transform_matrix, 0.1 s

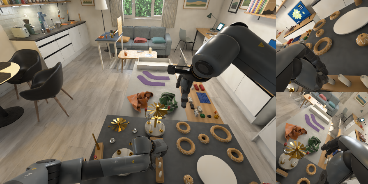R 538 -91 485, 0 0 -100, 100 0 0, 96, tips 17 -13 122, 29 106 123, 6 107 125, -18 107 121. L 483 -51 85, 5 -6 -100, -64 77 -8, 0, tips 17 -38 122, 24 -51 123, 6 -56 124, -13 -40 62. Base. Camera 135 15 791, 78 14 -62, 17 -98 0
right matrix: 0.000 1.000 -0.001 0.538 1.000 0.000 0.001 -0.091 0.001 -0.001 -1.000 0.485; gripper: 0.096; thumb: 0.017 -0.013 0.122; index: 0.029 0.106 0.123; middle: 0.006 0.107 0.125; ring: -0.018 0.107 0.121
left matrix: -0.768 -0.638 0.055 0.483 -0.640 0.765 -0.064 -0.051 -0.001 -0.084 -0.996 0.085; gripper: 0.000; thumb: 0.017 -0.038 0.122; index: 0.024 -0.051 0.123; middle: 0.006 -0.056 0.124; ring: -0.013 -0.040 0.062
base: 0.000 0.000 0.000

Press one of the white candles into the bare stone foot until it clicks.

right matrix: 0.000 1.000 0.000 0.538 1.000 0.000 0.000 -0.091 0.000 0.000 -1.000 0.485
left matrix: -0.765 -0.642 0.053 0.482 -0.644 0.763 -0.055 -0.044 -0.005 -0.076 -0.997 0.108; thumb: 0.021 -0.067 0.107; index: 0.023 -0.037 0.116; middle: 0.006 -0.039 0.115; ring: -0.013 -0.040 0.059
